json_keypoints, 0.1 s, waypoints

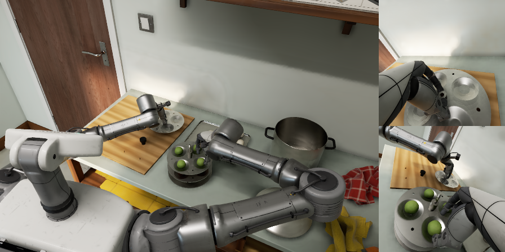R 550 -212 937, -9 12 -99, 80 61 0, 30, tips 13 19 134, 17 83 136, 6 47 80, -11 43 71. L 835 45 845, 14 -30 -94, -90 -43 0, 5, tips 17 -35 122, 19 -66 123, 7 -47 73, -11 -44 64. Base. Camera -237 -385 1768, 74 21 -64, 27 -96 -1
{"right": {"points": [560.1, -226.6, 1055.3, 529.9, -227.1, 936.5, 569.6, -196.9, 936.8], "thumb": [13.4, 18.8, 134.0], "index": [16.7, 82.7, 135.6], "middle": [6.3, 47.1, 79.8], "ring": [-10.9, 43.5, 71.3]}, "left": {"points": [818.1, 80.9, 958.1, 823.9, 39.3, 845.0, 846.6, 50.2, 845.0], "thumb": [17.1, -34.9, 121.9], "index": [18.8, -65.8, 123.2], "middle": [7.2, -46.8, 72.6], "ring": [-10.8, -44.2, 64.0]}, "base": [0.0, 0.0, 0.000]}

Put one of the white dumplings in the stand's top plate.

{"right": {"points": [596.4, -242.6, 1063.1, 565.9, -243.0, 944.4, 605.6, -212.8, 944.5], "thumb": [13.1, 19.0, 134.0], "index": [16.7, 82.3, 135.7], "middle": [6.2, 47.2, 79.9], "ring": [-10.9, 43.5, 70.8]}, "left": {"points": [818.5, 81.2, 957.9, 826.6, 40.7, 844.8, 844.6, 49.4, 844.7], "thumb": [17.1, -39.9, 120.8], "index": [19.5, -61.4, 121.7], "middle": [7.2, -46.8, 70.0], "ring": [-10.8, -44.6, 62.9]}, "base": [0.3, 0.5, 0.001]}
